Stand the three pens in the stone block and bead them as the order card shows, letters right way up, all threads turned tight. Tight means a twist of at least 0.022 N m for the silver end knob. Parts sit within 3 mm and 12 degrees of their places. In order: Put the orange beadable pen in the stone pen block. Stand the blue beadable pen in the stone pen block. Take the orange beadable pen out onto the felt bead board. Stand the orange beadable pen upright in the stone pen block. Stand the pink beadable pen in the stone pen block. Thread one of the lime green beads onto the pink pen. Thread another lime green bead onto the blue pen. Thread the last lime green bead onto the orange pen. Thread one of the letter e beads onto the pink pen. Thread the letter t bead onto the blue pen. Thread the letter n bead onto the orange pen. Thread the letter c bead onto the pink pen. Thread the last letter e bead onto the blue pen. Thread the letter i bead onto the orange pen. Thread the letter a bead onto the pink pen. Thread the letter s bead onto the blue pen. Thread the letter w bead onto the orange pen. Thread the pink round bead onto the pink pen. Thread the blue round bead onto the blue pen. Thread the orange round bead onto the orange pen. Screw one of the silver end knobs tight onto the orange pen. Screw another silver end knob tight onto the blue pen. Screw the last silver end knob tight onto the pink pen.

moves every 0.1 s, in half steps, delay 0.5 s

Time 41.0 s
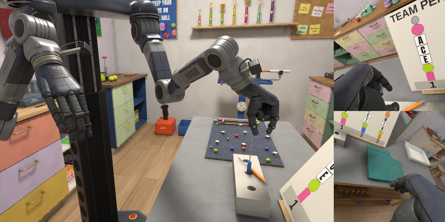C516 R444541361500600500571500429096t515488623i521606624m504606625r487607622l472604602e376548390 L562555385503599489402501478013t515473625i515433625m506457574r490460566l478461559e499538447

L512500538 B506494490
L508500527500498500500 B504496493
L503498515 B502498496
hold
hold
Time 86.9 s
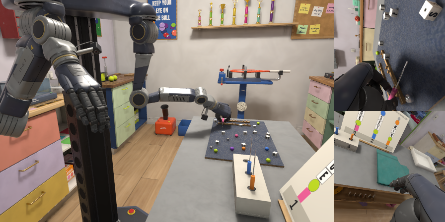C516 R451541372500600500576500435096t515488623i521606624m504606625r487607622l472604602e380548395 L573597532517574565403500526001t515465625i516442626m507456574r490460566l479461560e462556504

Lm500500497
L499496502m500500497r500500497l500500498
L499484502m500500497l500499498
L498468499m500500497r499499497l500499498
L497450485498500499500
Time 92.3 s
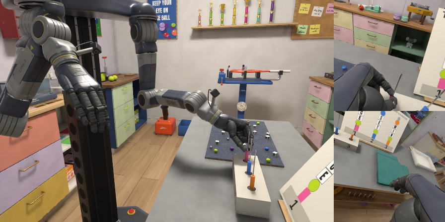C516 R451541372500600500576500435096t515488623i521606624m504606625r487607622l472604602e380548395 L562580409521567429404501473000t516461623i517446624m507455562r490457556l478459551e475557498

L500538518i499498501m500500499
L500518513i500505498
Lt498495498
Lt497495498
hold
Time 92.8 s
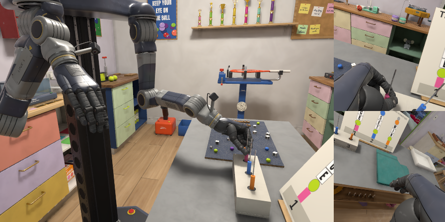C516 R450542372500600500576500435096t515488623i521606624m504606625r487607622l472604602e380548396 L561582406522565427404503474000t517462624i518451623m507455563r490457556l478459551e475557497

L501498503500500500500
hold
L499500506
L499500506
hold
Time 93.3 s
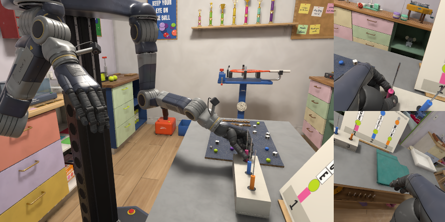C516 R451542372500600500576500435096t515488623i521606624m504606625r487607622l472604602e380548395 L562586407521567429404502473000t518461623i517446624m507455562r490457556l478459551e475557498

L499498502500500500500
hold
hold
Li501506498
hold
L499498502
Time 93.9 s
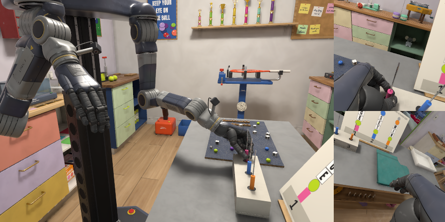C516 R451541372500600500576500435096t515488623i521606624m504606625r487607622l472604602e380548395 L562586407521567428404502473000t517460623i517446624m507455562r490457556l478459551e475557497

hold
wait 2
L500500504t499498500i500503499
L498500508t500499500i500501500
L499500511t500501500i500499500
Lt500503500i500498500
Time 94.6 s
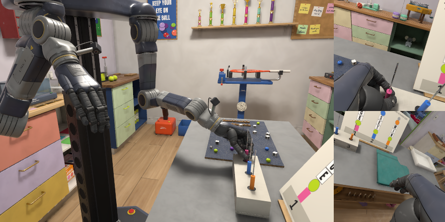C516 R451541372500600500576500435096t515488623i521606624m504606625r487607622l472604602e380548395 L562586407521567428404502474000t515460623i517447624m507455562r490457556l478459551e475557497

Lt500504500i500497500
Lt499507500i499493500m500500502r500501501l500501501
Lt499509500i499490500r500501504l501502503
Lt499507501m499501507l501502505
Li499496501m499502508r500501507
Lr500501505
Lm500499503r500501504l500500502
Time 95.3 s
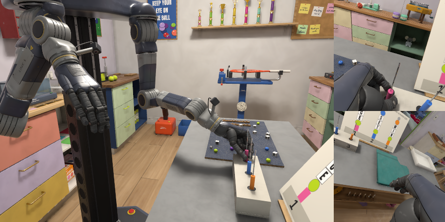C516 R451541372500600500576500435096t515488623i521606624m504606625r487607622l472604602e380548395 L562586407521567428404502474000t516463623i517444625m507455562r490457556l478459551e475557498

L498498504m500500502r500500502
L499498506m500500502l500500502
L500500509m500500502r500500501
L498500508l500500502
hold
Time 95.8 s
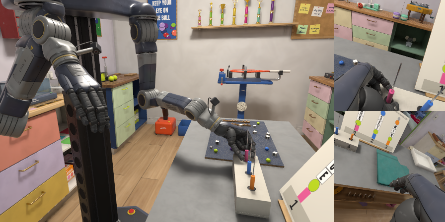C516 R451541372500600500576500435096t515488623i521606624m504606625r487607622l472604602e380548395 L562586408521567429404502473012t515472624i515434626m506457571r490460564l479461556e475557498

hold
hold
Lt500501500i499499500
Lt500507501i499491501
Lt500521502i499477502
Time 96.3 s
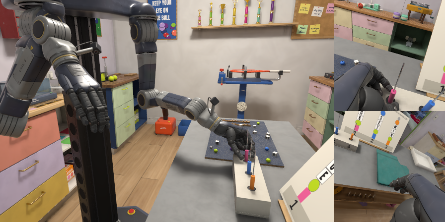C516 R451541372500600500576500435096t515488623i521606624m504606625r487607622l472604602e380548395 L562586409521567428404502474012t515472624i515434626m506457574r490460566l478461559e474557498

Lt500532500i500468499
Lt500531497i501472496
hold
hold
hold
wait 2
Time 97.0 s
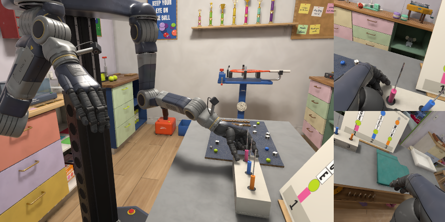C516 R451541372500600500576500435096t515488623i521606624m504606625r487607622l472604602e380548395 L562586409521567428404502474045t515493627i514410627m506456574r490460566l478461560e474557498

L497492514t501487501i500515502
L493484530t501484500i500519497
L496476547t500486497i500516493
L502474557502502501500t500490492i501513483
L516482547512510499500t500488484i501511487
L528492528520518497500t501489486i501510492
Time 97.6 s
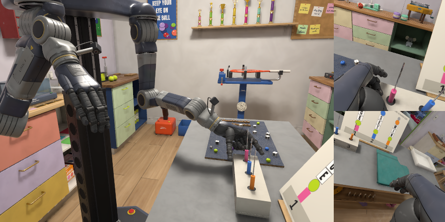C516 R451541372500600500576500435096t515488623i521606624m504606625r487607622l472604602e380548395 L562586409521567428404502474072t515512623i515395623m506456574r490460566l478461560e474557498

L536500514525522495500t501489491i501509498
L536504510527524496500t501490497i501505500
L537504508527526496500t500496499i501505500
L536504505525526495500t500499500i500503500
L536508505525524495500t499500500
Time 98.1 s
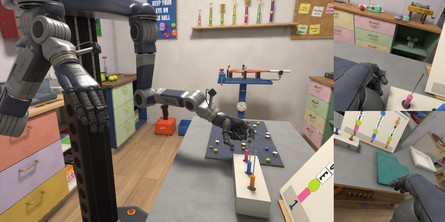C516 R451541372500600500576500435096t515488623i521606624m504606625r487607622l472604602e380548395 L562581420519570431403503477034t516489615i516423609m506456574r490460566l478461560e470557503

L536510505527524496500t500497500
L534512504527524496500t501496500
L532514503527524496500t500498499i500503499r500500499l501500499
L532516503527524496500t500498500i500501500r499500500l501500500
L530518502525524495500t500499500i500502500r500500499
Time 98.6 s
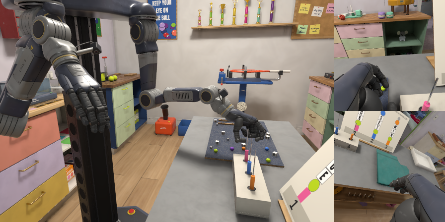C516 R451541372500600500576500435096t515488623i521606624m504606625r487607622l472604602e380548395 L572582423507584446400509501018t517477606i517433608m506456574r490460566l478461560e478557496

L526522502525524495500i500499500r500500501
L523524503525524495500i500499500
L520524501524522497500
L515522501522518496500
L511520501518516496500
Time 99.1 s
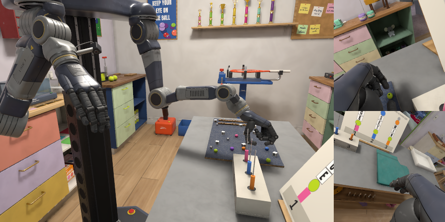C516 R451541372500600500576500435096t515488623i521606624m504606625r487607622l472604602e380548395 L581587425500595468404509526013t517474606i517435607m506456574r490460566l479461559e490554489

L507518499513514498500
L504512500510510498500
L502506501505506498500
L499502502503502499500
L499502502
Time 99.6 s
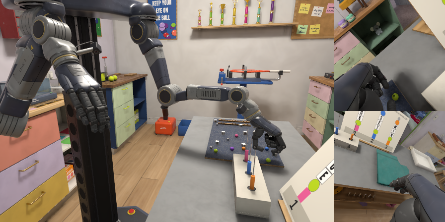C516 R451541372500600500576500435096t515488623i521606624m504606625r487607622l472604602e380548396 L587594426499600491412503547013t517473606i517434607m506456574r490460567l479461560e500550485

hold
hold
hold
L500504500
L500512500
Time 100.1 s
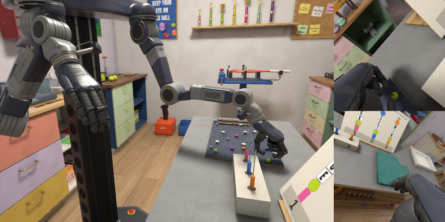C516 R451541372500600500576500435096t515488623i521606624m504606625r487607622l472604602e380548396 L589597426500600500416500555013t517473606i517434607m506456574r490460567l479461560e503548484

L498518499
L498518499
L500514500
L500510500
hold
hold
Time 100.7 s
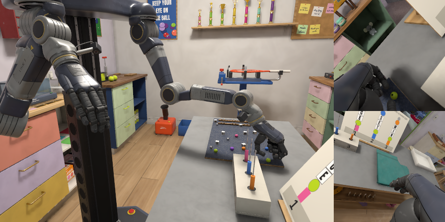C516 R451541372500600500576500435096t515488623i521606624m504606625r487607622l472604602e380548396 L589599426500600500416500555013t517473606i517434607m506456574r490460567l479461560e503548483

hold
Lt500495500i500505500
hold
Li501505500
Li501505500
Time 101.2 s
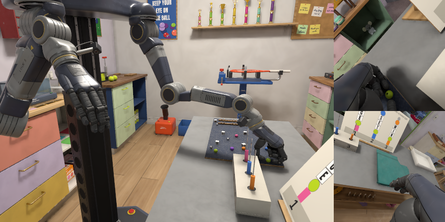C516 R451541372500600500576500435096t515488623i521606624m504606625r487607622l472604602e380548396 L589603425500600500416500555013t517473606i517434607m506456574r490460567l479461560e503548483

Lt500499500i500505500
Lt500498500i500505500
Lt501500499i500501499r500500499
Lt501499499m500500498r500500497l500500498
Lt501497499i501503499m500500497l500500497
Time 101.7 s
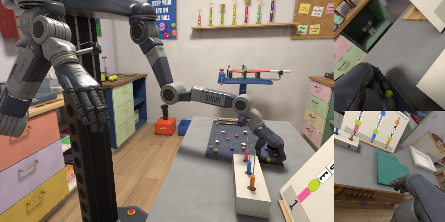C516 R451541372500600500576500435096t515488623i521606624m504606625r487607622l472604602e380548396 L589603425500600500416500555005t517468606i518439608m506456574r490460567l479461560e503548483

Lt500497499m500500497r500500497
Lm500500497r500500497l500499498
Lm500500497r500499498
Lr500499498l500499499
L499492502i500503498
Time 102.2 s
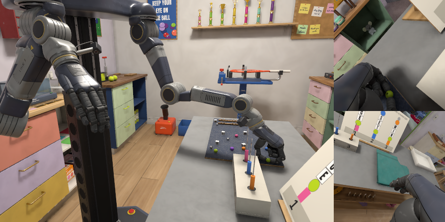C516 R451541372500600500576500435096t515488623i521606624m504606625r487607622l472604602e380548396 L589603425500600500416500555004t518468606i518441608m506456573r490460565l479461558e503548483

L499478502500498500500
L497460501500494500500
L493442501500490500500
L484426496500486500500
L472414488500484500500
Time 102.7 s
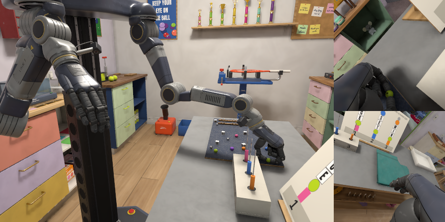C516 R451541372500600500576500435096t515488623i521606624m504606625r487607622l472604602e380548396 L589603425500600500416500555003t518467606i519442608m506456568r490459561l478460556e503548483

L458412480502484501500
L449414478502482501500
L441420474500482500500
L436424471500482500500
L440430473502484501500
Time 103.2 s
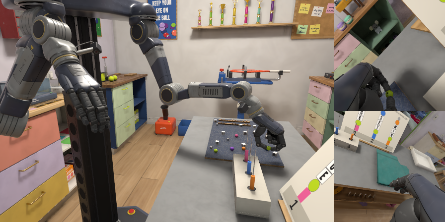C516 R451541372500600500576500435096t515488623i521606624m504606625r487607622l472604602e380548396 L587588424500600499412500547003t518467606i518442608m506456568r490459561l478460555e502548483

L446436474502486501500
L451452477502488501500
L458472480499492502500
L468492488499496502500
L482506495
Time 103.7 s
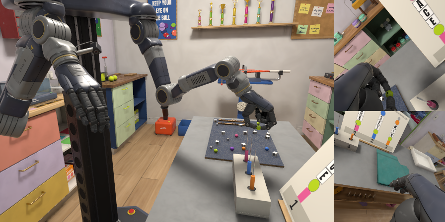C516 R451541372500600500576500435096t515488623i521606624m504606625r487607622l472604602e380548395 L572566417501600500405501532003t518467606i518442608m506456568r490459561l478460555e498548478

L492510498
L497508501
L499504502
hold
hold
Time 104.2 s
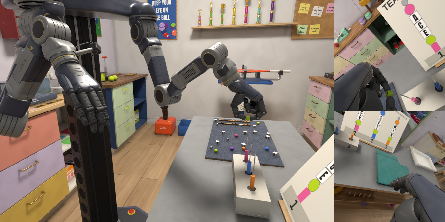C516 R451541372500600500576500435096t515488623i521606624m504606625r487607622l472604602e380548395 L561558412500600500403500524003t518467606i518442608m506456568r490459561l478460555e497547473

hold
L501502498
L503508495
L504512493
L503514495
L502512496
L500512500
